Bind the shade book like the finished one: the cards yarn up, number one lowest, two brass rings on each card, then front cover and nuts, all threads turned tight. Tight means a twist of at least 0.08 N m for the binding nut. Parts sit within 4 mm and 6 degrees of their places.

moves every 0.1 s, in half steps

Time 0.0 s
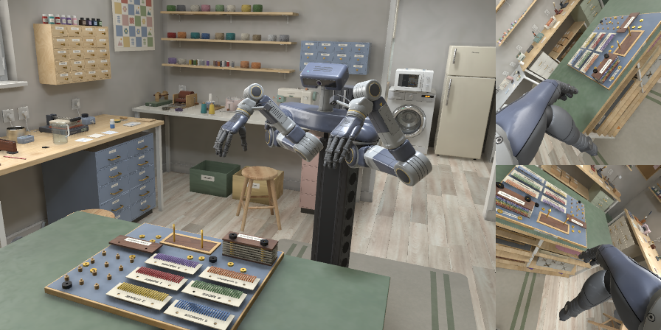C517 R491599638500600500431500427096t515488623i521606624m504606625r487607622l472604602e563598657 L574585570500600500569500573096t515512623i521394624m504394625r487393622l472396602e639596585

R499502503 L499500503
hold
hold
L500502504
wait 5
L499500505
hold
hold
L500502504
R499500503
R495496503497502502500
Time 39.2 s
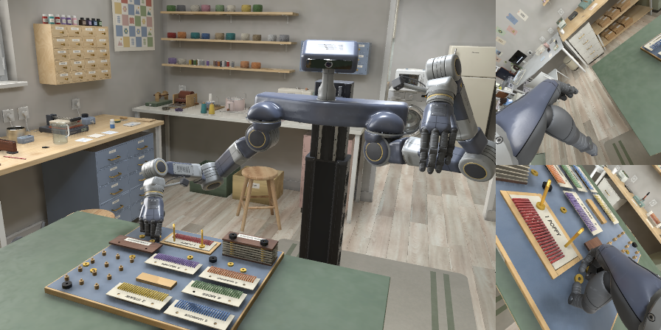C517 R431657567500600500511500401009t517530606i518565607m506543574r490540566l478539560e467630653 L608563493500600500536500593096t515512623i521394624m504394625r487393622l472396602e664573531

Ri500496501
R500508504500500500500t500501501i500496501
Rt500502501i500496501
Rt500503501i500496501
R499508503t500500499i500499499
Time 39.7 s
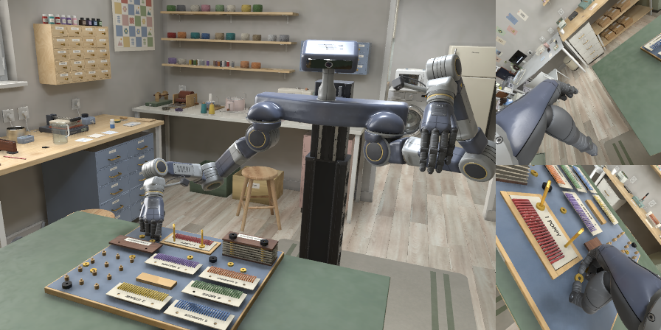C517 R431657567500600499511499401005t517532607i518561608m506543574r490540566l478539560e467630653 L608563493500600500536500593096t515512623i521394624m504394625r487393622l472396602e664573531

Rt501505497i501495497m500500498r500500498l500500498
Rt502509495i502491495m500500497r500500497l501500497
Rt501510495i502490495m500500497
Rt501510496i502489496m500500497r500500497l501501497
Rm500500497r500500497
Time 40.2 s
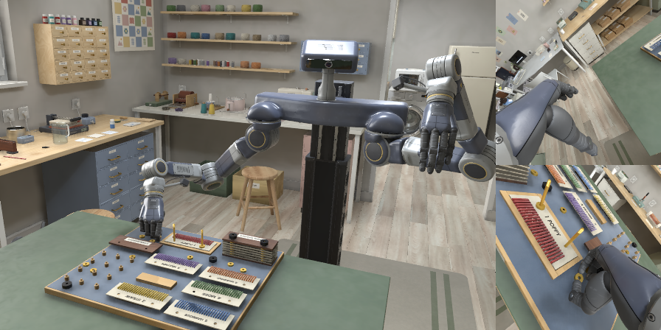C517 R431657567500600499511499401004t519533605i518561607m506543571r490540563l479540557e467630653 L608563493500600500536500593096t515512623i521394624m504394625r487393622l472396602e664573531

Rm500500497l500500498
Rt500510495i502489495m500500497r500500497l500500498
hold
R500506504m500500497r500501497l500501498
R502500503
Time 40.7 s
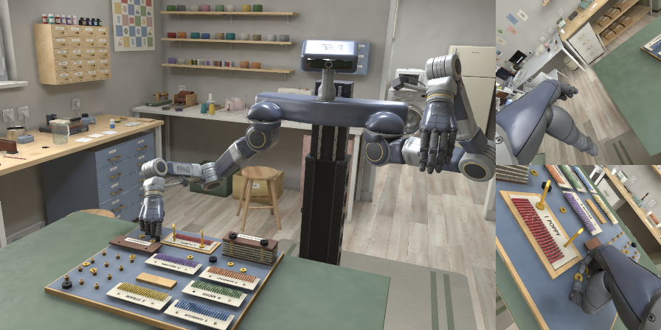C517 R431657567500600499511499401004t519533606i519561607m506544566r490540559l479540553e467630653 L608563493500600500536500593096t515512623i521394624m504394625r487393622l472396602e664573531

R502490503
R501476502i501489494m500501498r500501498l500501498
R504464500500504500500e483480503
R516454492500514500500e484482505
R528448485500524500500m500501499r499501499e488486503
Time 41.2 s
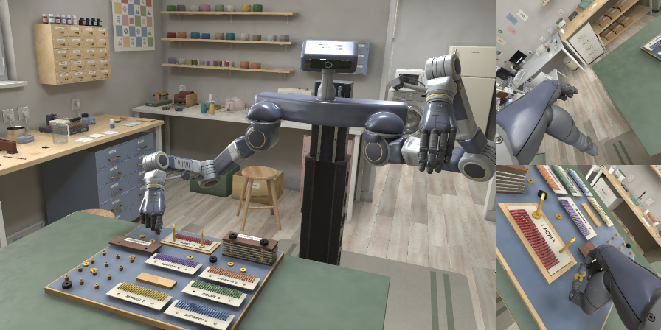C517 R433649567500600500506500400004t519533606i518561608m506544563r490542556l478542551e465628654 L608563493500600500536500593096t515512623i521394624m504394625r487393622l472396602e664573531

R533452480500530500500
R534460479500532500500
R534468479500532500500
R533470480498530501500
R530474484500526500500
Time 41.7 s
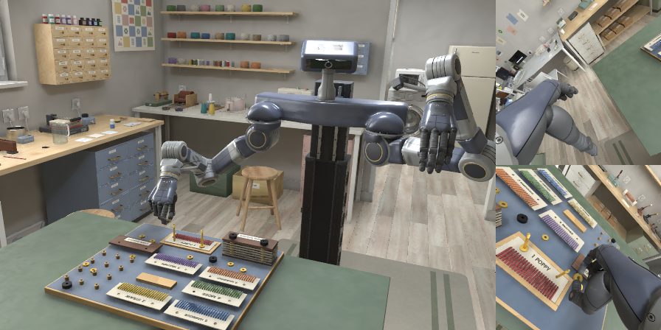C517 R442638561500600500477499403005t519533606i518561608m506545563r490542556l478542551e463626652 L608563493500600500536500593096t515512623i521394624m504394625r487393622l472396602e664573531

R525480487500522500500
R514490492499514498500
hold
R499502503500500500500
hold
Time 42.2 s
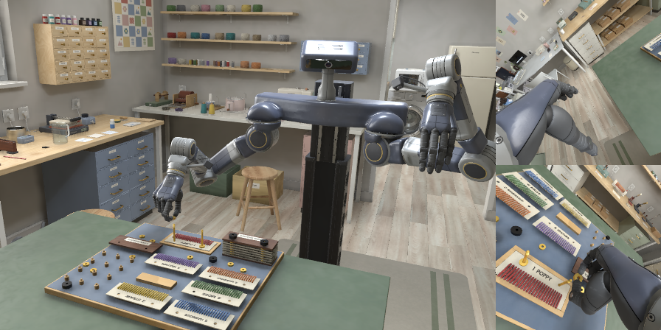C517 R445635559500600500467500406005t519533606i518561608m506545563r490542556l478542551e461626649 L608563493500600500536500593096t515512623i521394624m504394625r487393622l472396602e664573531

hold
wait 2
R504502502
hold
R501502502
Rt499510495r500501500
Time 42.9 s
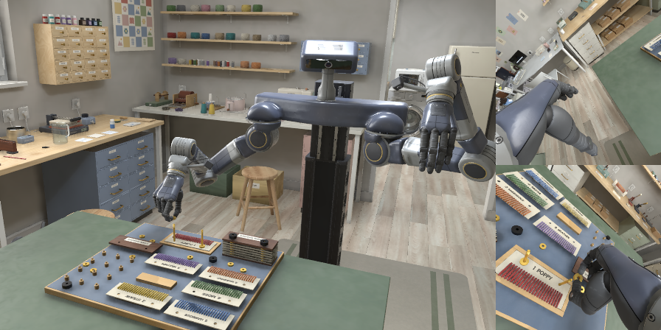C517 R445635559500600500467500406005t519533606i518561608m506545563r490542556l478542551e461626650 L608563493500600500536500593096t515512623i521394624m504394625r487393622l472396602e664573531

hold
R504508502500500496500
R508516505498500489500
R508520505497500490500
R504516502
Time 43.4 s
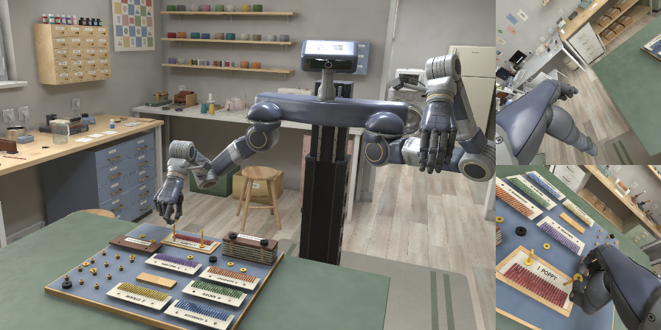C517 R446638559506600498467500406005t518533606i518561608m506545563r490543556l478542551e463628650 L608563493500600500536500593096t515512623i521394624m504394625r487393622l472396602e664573531

R500512500
R497510499e496494500
R497510499
R498508501i502488493
R499506503
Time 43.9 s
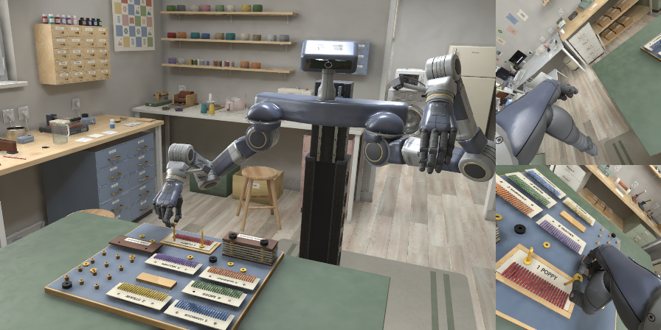C517 R446640559506600498467500406005t518533606i518561608m506545563r490543556l478542551e464629651 L608563493500600500536500593096t515512623i521394624m504394625r487393622l472396602e664573531

R501506502
R501506502
R501504502
hold
hold
R501514502
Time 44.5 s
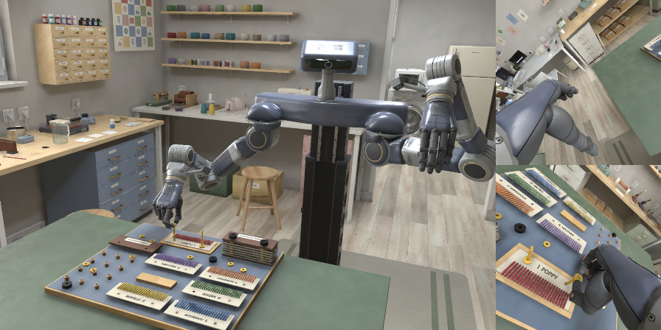C517 R446641559506600498467500406005t518533606i518561608m506545563r490543556l478542551e465629651 L608563493500600500536500593096t515512623i521394624m504394625r487393622l472396602e664573531

R501528502
R501540502
R501548502
R501544502
R501532502t499508497i502491495
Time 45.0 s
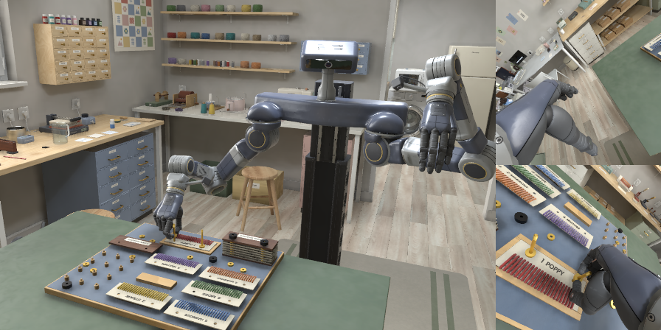C517 R446651559506600498467500406005t518533606i518561608m506545563r490543556l478542551e471635651 L608563493500600500536500593096t515512623i521394624m504394625r487393622l472396602e664573531

R501518502t500503499i501497498
Rt500499500i500501500
Rt501497500i499503500
Rt501496500i499504500
R501502502t500497500i499504500m500499503r500499502l500499501
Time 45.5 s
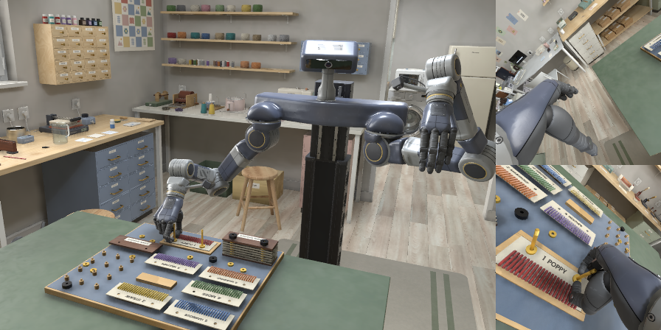C517 R446653559506600498467500406008t518531606i518563607m506545563r490543556l478542551e472636651 L608563493500600500536500593096t515512623i521394624m504394625r487393622l472396602e664573531

Rm500499506r500500504l501497503
Rr500499505l500499504
Rm500500506r500499503l500499503
Rm500500505r500497504l500501504
Rm500499505r500498504l501499504
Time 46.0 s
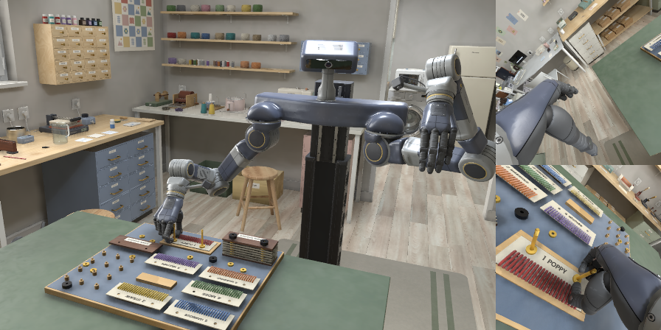C517 R446653559506600498467500406010t518529606i517565608m506544571r490541561l478540555e472636651 L608563493500600500536500593096t515512623i521394624m504394625r487393622l472396602e664573531

Rr500499505l501499504
Rr500500502
R501498502t499495500i499504500r500500501
R501482502t499495501e479482501
R501460502t500496500
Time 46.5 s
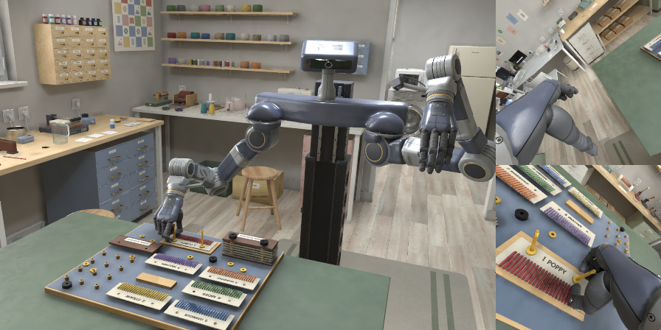C517 R446651559506600498467500406015t517526606i517568608m506543574r490540566l479539559e471635652 L608563493500600500536500593096t515512623i521394624m504394625r487393622l472396602e664573531

R499432503501502502500i500501500
R499416503500504504500
R501426502502506508500
R501448502502506508500
R501474502
